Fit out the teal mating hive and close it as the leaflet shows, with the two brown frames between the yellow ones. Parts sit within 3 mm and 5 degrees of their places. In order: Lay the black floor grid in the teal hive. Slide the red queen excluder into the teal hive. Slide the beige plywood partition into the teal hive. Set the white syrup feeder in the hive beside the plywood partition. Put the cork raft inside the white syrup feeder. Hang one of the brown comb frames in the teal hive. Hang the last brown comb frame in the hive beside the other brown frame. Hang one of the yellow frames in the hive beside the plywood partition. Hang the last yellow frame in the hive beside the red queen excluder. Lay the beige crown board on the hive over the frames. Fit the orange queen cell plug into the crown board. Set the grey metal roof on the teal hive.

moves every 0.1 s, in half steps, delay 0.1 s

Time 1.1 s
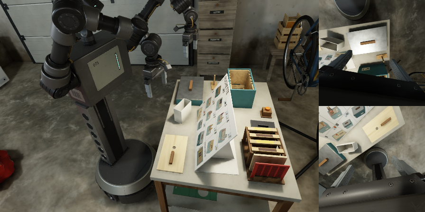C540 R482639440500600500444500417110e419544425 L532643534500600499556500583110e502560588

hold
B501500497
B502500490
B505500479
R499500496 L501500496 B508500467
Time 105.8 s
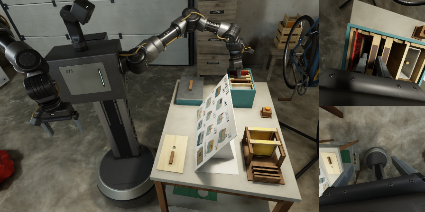C540 R394639382500600500400500496110e345544424 L606684519524597495480500402028e531595536

hold
L500498500500500500500
hold
hold
hold
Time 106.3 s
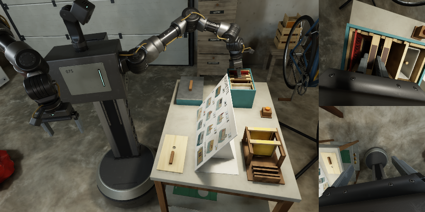C540 R394639382500600500400500497110e345544424 L606684519524597495480500402023e531596536

hold
L500484500
L500468496500500500504
L498454478
L494452456
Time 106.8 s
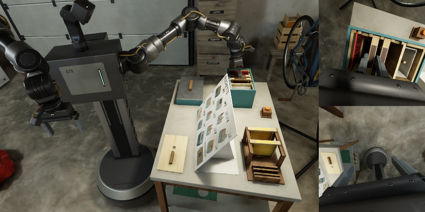C540 R394639382500600500400500497110e345544424 L606680518524597495480500402026e531594536

L493466424
L493484400
L493500384
L493502380e532508453
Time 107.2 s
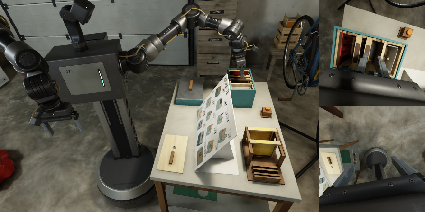C540 R394639382500600500400500497110e345544424 L605674503525597495480500402027e532589531

L491500380
L488498379
L491498380
L491500380
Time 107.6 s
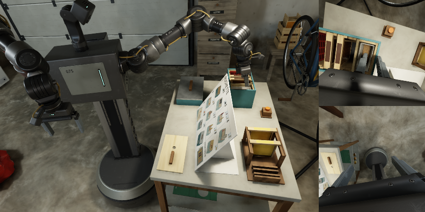C540 R394639382500600500400500497110e345544424 L603674480524597495480500402027e538590521

L491502380
L491502380
L491500382e528514415
L491498380e523504403
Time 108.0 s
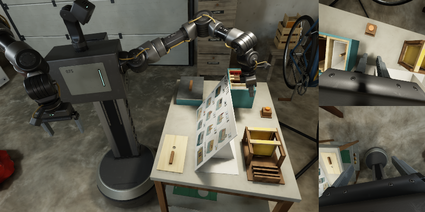C540 R394639382500600500400500497110e345544424 L602675457524597495480500402027e545593507

L491500382e517500400
L491502384e513510402
L492504396e512520412
L493504410
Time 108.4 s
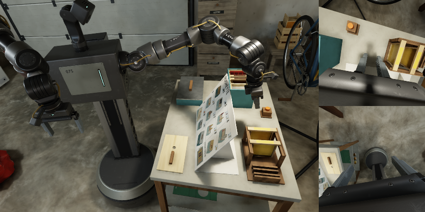C540 R394640382500600500400500497110e345544424 L600675435524597496480500402027e549594488

L494502418
L492502420
L492502418
L491504431
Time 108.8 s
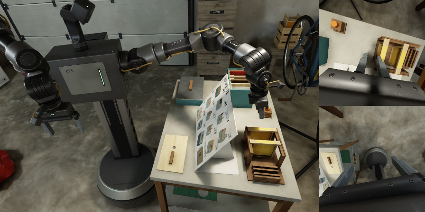C540 R394639382500600500400500496110e345544424 L599676419524597496481500402027e549597473

L493504448
L497502472
hold
hold
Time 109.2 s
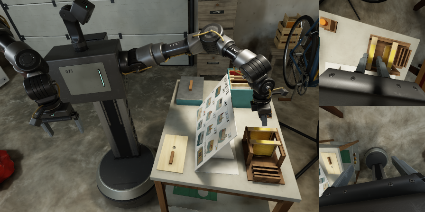C540 R394639382500600500400500497110e345544424 L598676410524597496481500402027e547594462

hold
L498500500
hold
hold
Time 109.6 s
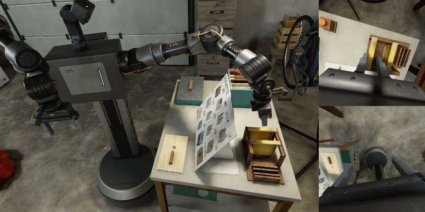C540 R394639382500600500400500497110e345544424 L598676410524597495480500402027e547594462

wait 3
L500498500
hold
L500498502
hold
hold
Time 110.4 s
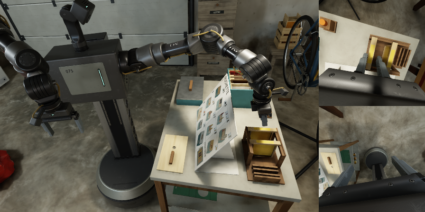C540 R394639382500600500400500497110e345544424 L598676410524597495480500402027e547594462

hold
L498514500
L498530500
L498544502
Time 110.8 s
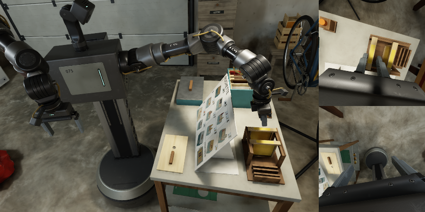C540 R394639382500600500400500497110e345544424 L598678410524597495480500402027e547594462

L500544502
L500540502
L500532500
hold
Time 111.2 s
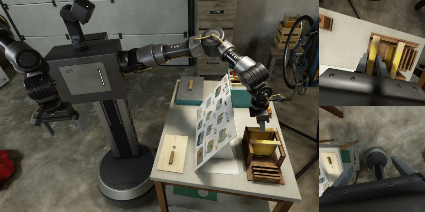C540 R394639382500600500400500497110e345544424 L598686410524597495481500402027e548598462

L498506500
hold
hold
L500500500
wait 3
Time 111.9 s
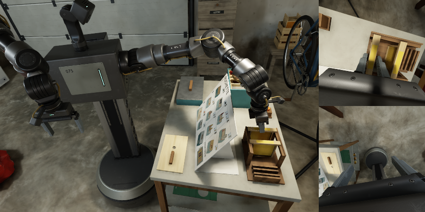C540 R394639382500600500400500497110e345544424 L598687410524597495480500402027e548600461

hold
L500498500500500500473
hold
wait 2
L498498500
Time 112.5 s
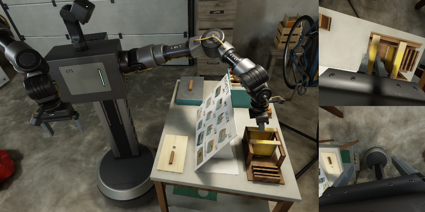C540 R394639382500600500400500497110e345544424 L598687410524597495480500402018e548599461

L500486500
L500468500
L500442500
L498420500
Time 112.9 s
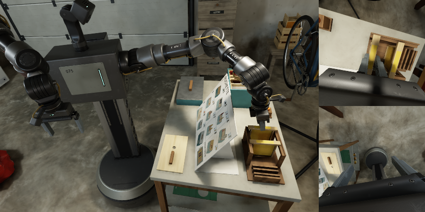C540 R394639382500600500400500497110e345544424 L599684410524597495480500402018e548598462

L498402502
L499394506
L500406526e480438518
L503426550e484444538
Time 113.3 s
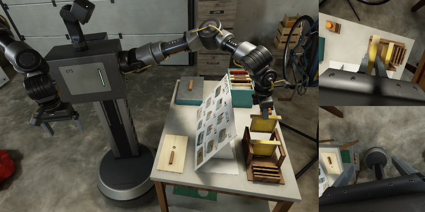C540 R394639382500600500400500497110e345544424 L598665411524597495480500402018e546590463

L504452582e491452569
L506468602e497468591
L505480616e500482602
L505486616e498492603
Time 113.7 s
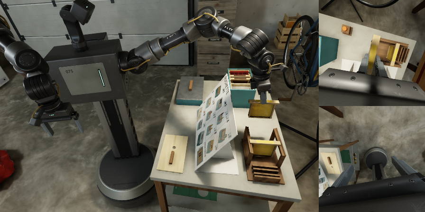C540 R394639382500600500400500497110e345544424 L599656426524597495480499402018e543580475

L505486616e491490599
L505484616
L505484616
L505486616
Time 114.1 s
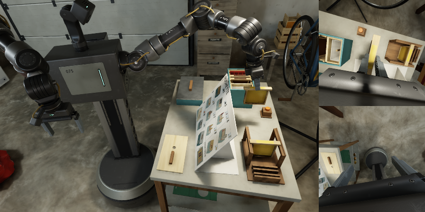C540 R394639382500600500400500497110e345544424 L600654449524597495480500402018e542578494

L505488616
L505490618
L503494616
L505496614
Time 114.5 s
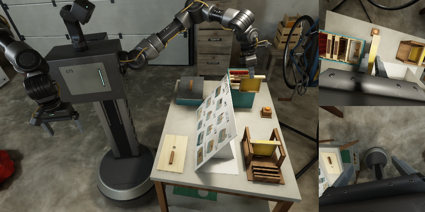C540 R394639382500600500400500497110e345544424 L601652471524597495480500402018e536576510

L505498614
L505498614e474508561
L504502602e479514552
L504508586
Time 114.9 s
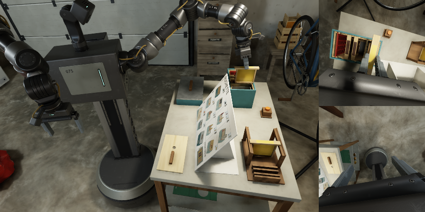C540 R394639382500600500400500497110e345544424 L602652493524597495480500402018e530576523

L503516556
L501520530
L499516510
hold
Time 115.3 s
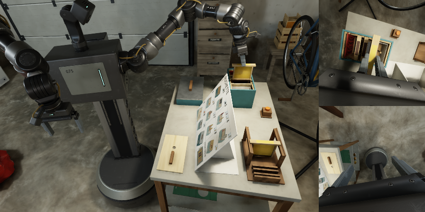C540 R394639382500600500400500497110e345544424 L602655503524597495480500402018e528579529

L500500500500502500500
hold
hold
hold
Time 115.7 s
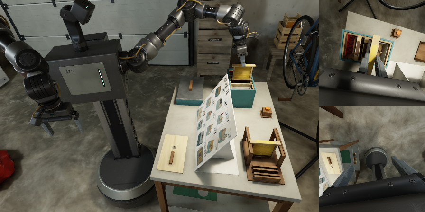C540 R394639382500600500400500497110e345544424 L602655503524597495479500402018e528579530

L500514498
L500530500
L498556500
L500570500
L500580500
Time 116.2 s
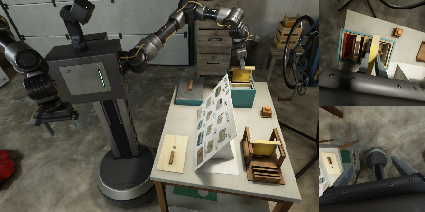C540 R394639382500600500400500497110e345544424 L602660503524597495479500402018e529582531

L502576500
L500562500
L498540500
L498518500
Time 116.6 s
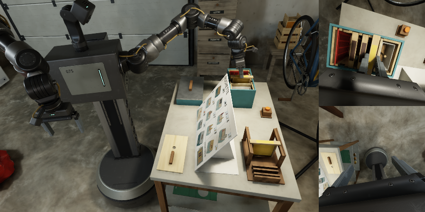C540 R394639382500600500400500497110e345544424 L603675503524597495479500402018e532590532

L498506500
hold
hold
hold
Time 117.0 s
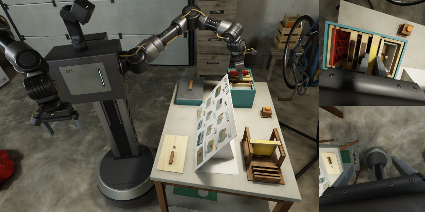C540 R394639382500600500400500497110e345544424 L602678503524597495479500402018e532592532

L500506500500498500500
L498514500
L498518500
L498518500
hold
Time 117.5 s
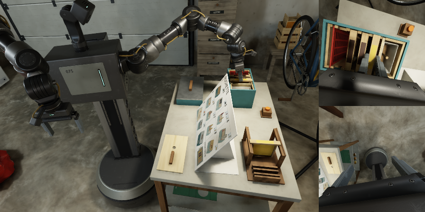C540 R394639382500600500400500497110e345544424 L602680503524597495480500402018e533593533

hold
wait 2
L500500500
hold
hold
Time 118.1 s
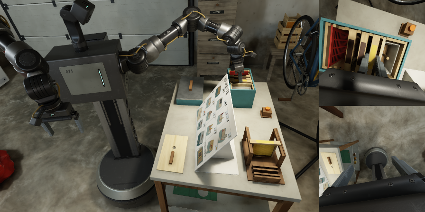C540 R394639382500600500400500497110e345544424 L602681503524597495480500402018e533594533

hold
L500498500500500500510
L498498500500500500505
hold
hold
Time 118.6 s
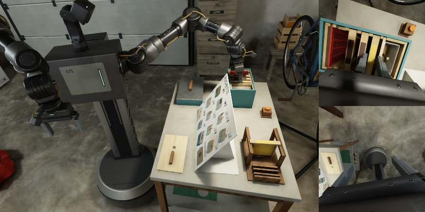C540 R394639382500600500400500497110e345544424 L602681503524597495480500402028e533594532

L500500500
hold
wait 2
L500484498
L499470490500500500503
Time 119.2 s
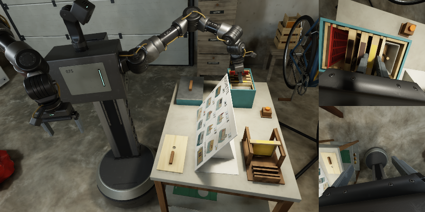C540 R394639382500600500400500497110e345544424 L602681503524597495480500402023e533594533

L497460466
L494466438500500502500e515488470
L493478410500500504500e529498451
L492492392503500506500e536502436
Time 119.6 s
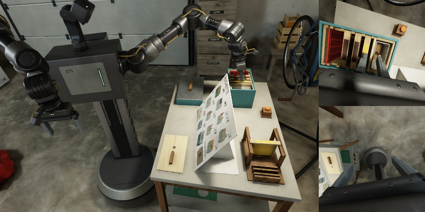C540 R394639382500600500400500497110e345544424 L602675495524597495480500402026e534590530

L491502382503500508500e541508424
L490502378503500508500
L490500378501500508500e537506408
L489498381501500508500e533498400
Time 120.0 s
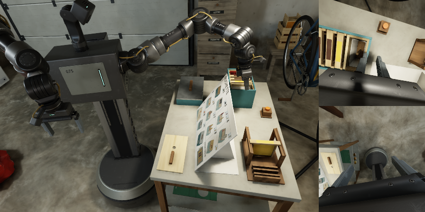C540 R394639382500600500400500497110e345544424 L600674472519598497480500402026e541592516

L489498383501500508500e526494395
L489500383501498508500e526508393
L491502388501498508500e523522399
L492502398501500508500
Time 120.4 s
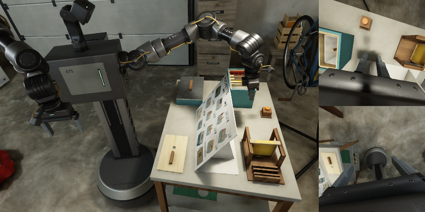C540 R394639382500600500400500497110e345544424 L599674450513599498481500402026e547591497

L493500410501500508500
L492500420501500506500
L493500424500500504500
L491500425500500504500e485478411
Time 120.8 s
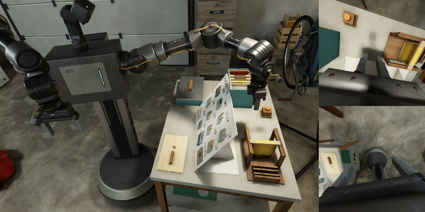C540 R394639382500600500400500497110e345544424 L598675433508600498482500402026e550596479

L492500416501500506500e474468396
L491502408501500506500e465468385
L490504396501500506500e460486375
L489504388501500506500e458514371
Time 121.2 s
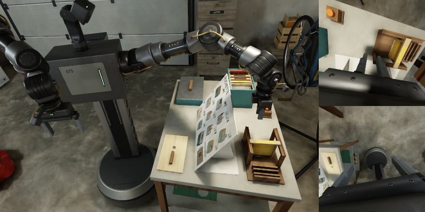C540 R394639382500600500400500496110e345544424 L596675417504600499482500402026e545591459

L489504388501500506500
L492506398
L492504420500500504500
L495502444e479530452
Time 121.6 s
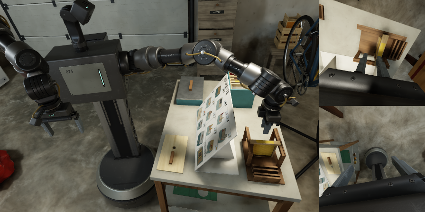C540 R394639382500600500400500497110e345544424 L595676397501600501482501402026e537597436

L497498470e490508481
Le498494498
hold
hold
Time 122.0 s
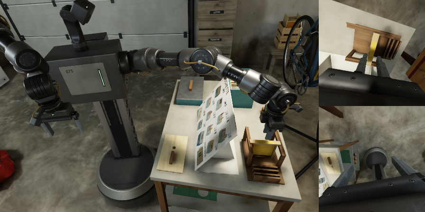C540 R394639382500600500400500497110e345544424 L594676391500600501482501402026e534601429

hold
L500516500
L500530500
L500544502
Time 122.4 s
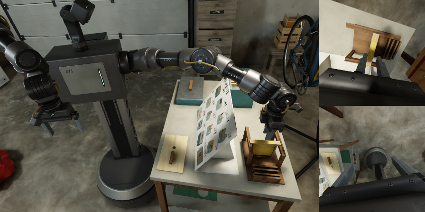C540 R394639382500600500400500497110e345544424 L594678391500600500482500402026e534600429

L502544502
L502540500e509512507
L500530500e505504506
L498516500e505500506
